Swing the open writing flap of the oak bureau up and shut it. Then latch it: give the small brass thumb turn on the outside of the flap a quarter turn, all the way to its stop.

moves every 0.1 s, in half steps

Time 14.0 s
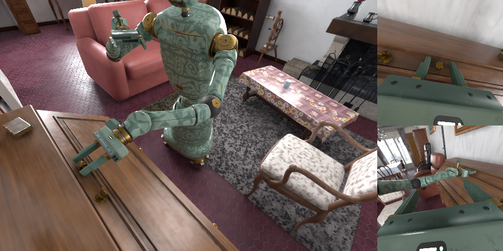C545 R448577436543510410410496456110e398621532 L432618317430522432430499572046e539609396

L455448589494520510500
R506498504
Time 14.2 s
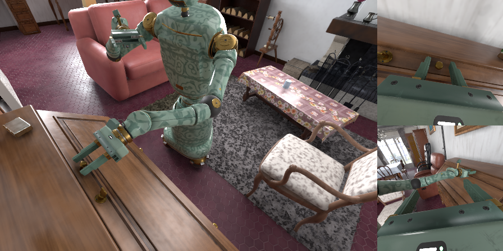C545 R448577436543510410410496456110e398621532 L432618317430522432430499571046e539610396

L461442587
L475432589496520510500
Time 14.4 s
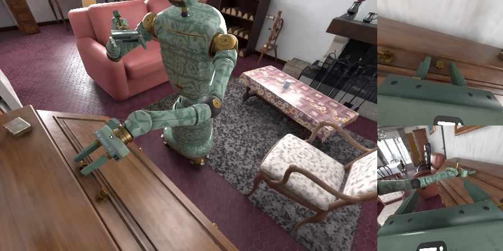C545 R448577436543510410410496456110e398622532 L433618317431523432430499571046e539610396

L489422586500512514500
L499416578507502518500
